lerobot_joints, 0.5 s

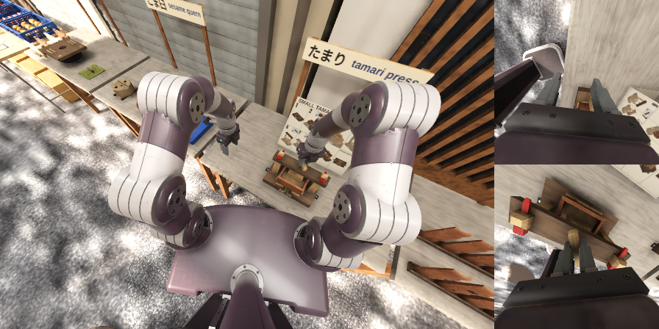R joints 1 13 32 106 0 29 168, 397 -192 237, 0 0 -100, 20 -98 0, 15. L joints -8 7 44 90 0 39 -107, 421 139 259, 0 0 -100, 90 -43 0, 58. Torso joints 814. Base. Camera 8 8 872, 48 6 -88, 13 -99 0
{"right_j1.pos": 0.6, "right_j2.pos": 13.0, "right_j3.pos": 31.8, "right_j4.pos": 106.0, "right_j5.pos": 0.0, "right_j6.pos": 28.8, "right_j7.pos": 168.2, "right_grip.pos": 16, "left_j1.pos": -8.0, "left_j2.pos": 6.7, "left_j3.pos": 43.6, "left_j4.pos": 90.1, "left_j5.pos": -0.4, "left_j6.pos": 39.3, "left_j7.pos": -107.4, "left_grip.pos": 61, "t1.pos": 814.5, "forward.pos": 0.0, "left.pos": 0.0, "turn_left.pos": 0.0}

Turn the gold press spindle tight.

{"right_j1.pos": 0.9, "right_j2.pos": 12.7, "right_j3.pos": 32.0, "right_j4.pos": 106.5, "right_j5.pos": 0.1, "right_j6.pos": 28.6, "right_j7.pos": 154.4, "right_grip.pos": 97, "left_j1.pos": -8.0, "left_j2.pos": 6.8, "left_j3.pos": 43.6, "left_j4.pos": 90.1, "left_j5.pos": -0.4, "left_j6.pos": 39.4, "left_j7.pos": -107.4, "left_grip.pos": 61, "t1.pos": 814.4, "forward.pos": 0.0, "left.pos": 0.0, "turn_left.pos": 0.0}
